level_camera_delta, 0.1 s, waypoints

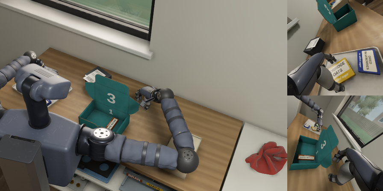R 89 1153 1121, -11 98 18, -51 -21 83, 45, tips 15 17 124, 24 77 125, 6 77 125, -10 40 66, -21 39 59. L -425 1352 1403, 0 100 0, -100 0 8, 81, tips 15 2 125, 24 -95 126, 7 -95 125, -10 -40 66, -21 -39 59. Base. Camera 2160, 6 70 71, 100 -8 0

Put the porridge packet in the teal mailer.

R499500501500500500501t500500500m500500500r500500500l501500500 L500507500500499500499t500500500i500501500m500501500l500500500 B500500500
